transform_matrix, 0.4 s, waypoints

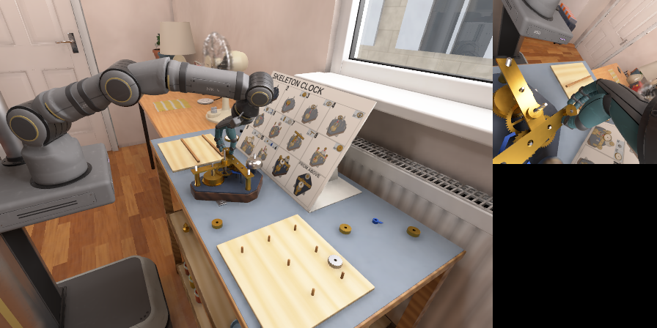R 495 -177 90, 0 0 -100, -35 94 0, 21, tips 13 22 105, 20 54 106, 5 55 106. Base. Camera 222 -797 428, 42 76 -50, 88 -48 1
matrix: -0.937 -0.348 -0.002 0.495 -0.348 0.937 -0.002 -0.177 0.003 -0.001 -1.000 0.090; gripper: 0.021; thumb: 0.013 0.022 0.105; index: 0.020 0.054 0.106; middle: 0.005 0.055 0.106
base: 0.000 0.000 0.000

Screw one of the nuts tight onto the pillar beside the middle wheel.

matrix: -0.998 0.059 -0.004 0.495 0.059 0.998 0.000 -0.177 0.004 -0.001 -1.000 0.090; gripper: 0.004; thumb: 0.014 0.032 0.102; index: 0.019 0.051 0.105; middle: 0.005 0.049 0.104
